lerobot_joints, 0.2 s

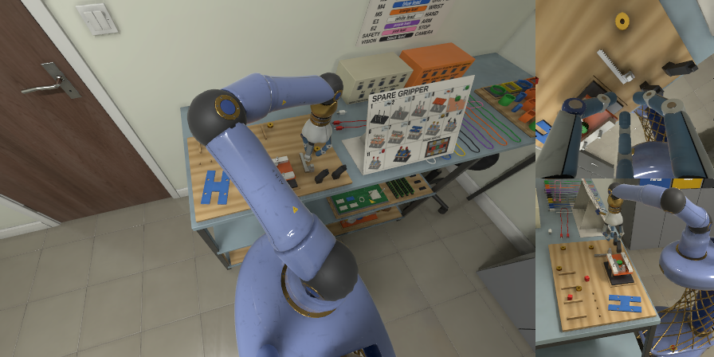R joints -37 55 -83 114 58 71 94, 439 -145 132, -1 0 -100, -96 -29 1, 27, tips 0 -22 147, 19 11 147, -19 11 146. Torso joints 518. Base. Head -15 57. Camera 7 132 729, 52 -14 -84, -27 -96 0
{"j1.pos": -37.1, "j2.pos": 54.6, "j3.pos": -83.4, "j4.pos": 114.1, "j5.pos": 58.5, "j6.pos": 71.1, "j7.pos": 93.8, "grip.pos": 19, "thumb_x.pos": 0.0, "thumb_y.pos": -21.6, "thumb_z.pos": 146.5, "index_x.pos": 19.0, "index_y.pos": 11.2, "index_z.pos": 146.9, "middle_x.pos": -18.5, "middle_y.pos": 10.9, "middle_z.pos": 146.4, "t1.pos": 517.8, "forward.pos": 0.0, "left.pos": 0.0, "turn_left.pos": 0.0, "pan.pos": -15.4, "tilt.pos": 57.2}

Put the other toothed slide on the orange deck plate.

{"j1.pos": -34.2, "j2.pos": 58.2, "j3.pos": -81.6, "j4.pos": 114.4, "j5.pos": 62.6, "j6.pos": 70.8, "j7.pos": 104.8, "grip.pos": 19, "thumb_x.pos": 0.0, "thumb_y.pos": -21.7, "thumb_z.pos": 146.5, "index_x.pos": 19.1, "index_y.pos": 11.2, "index_z.pos": 146.8, "middle_x.pos": -18.6, "middle_y.pos": 11.0, "middle_z.pos": 146.4, "t1.pos": 517.9, "forward.pos": -0.1, "left.pos": 0.0, "turn_left.pos": 0.0, "pan.pos": -15.4, "tilt.pos": 57.2}
